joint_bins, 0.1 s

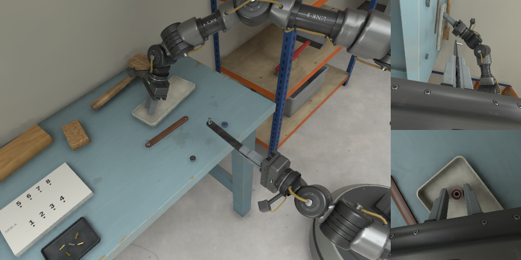R joints -61 121 19 53 -28 31 -66, 584 -750 25, 43 -8 -90, -18 -98 0, 28. L joints 55 -13 -70 72 -15 -2 -41, 491 -356 94, 13 -99 -1, 0 0 100, 4. Torso joints 602. Camera 813 -11 751, -31 -57 -76, -81 58 -11

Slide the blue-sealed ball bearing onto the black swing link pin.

139 124 132 138 115 120 122 94 128 128 128 128 128 128 128 0 127
